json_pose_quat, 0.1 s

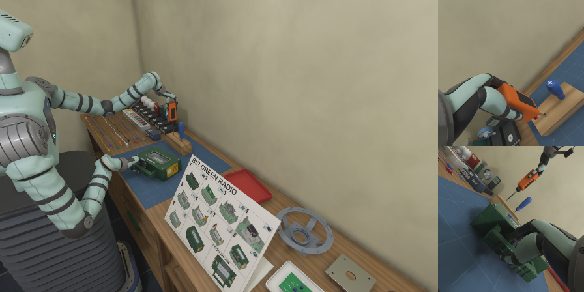R 364 37 46, 39 15 -91, 84 33 42, 18, tips 12 23 105, 18 54 106, 3 54 106. L 627 234 260, 0 0 -100, -99 -10 0, 36, tips 7 -17 107, 21 -65 109, 2 -67 111. Base. Camera 207 -927 738, 47 72 -51, 85 -53 4
{"right": {"position": [0.364, 0.037, 0.046], "rotation": [0.123, 0.550, 0.807, 0.177], "gripper": 0.018, "thumb": [0.012, 0.023, 0.105], "index": [0.018, 0.054, 0.106], "middle": [0.003, 0.054, 0.106]}, "left": {"position": [0.627, 0.234, 0.260], "rotation": [0.001, -0.742, 0.671, -0.002], "gripper": 0.036, "thumb": [0.007, -0.017, 0.107], "index": [0.021, -0.065, 0.109], "middle": [0.002, -0.067, 0.111]}, "base": [0.000, 0.000, 0.000]}

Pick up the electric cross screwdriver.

{"right": {"gripper": 0.001, "thumb": [0.014, 0.037, 0.100], "index": [0.017, 0.044, 0.102], "middle": [0.003, 0.050, 0.104]}, "left": {"position": [0.595, 0.212, 0.273], "rotation": [-0.001, -0.712, 0.703, 0.002], "gripper": 0.022, "thumb": [0.010, -0.051, 0.098], "index": [0.020, -0.053, 0.108], "middle": [0.002, -0.051, 0.109]}}
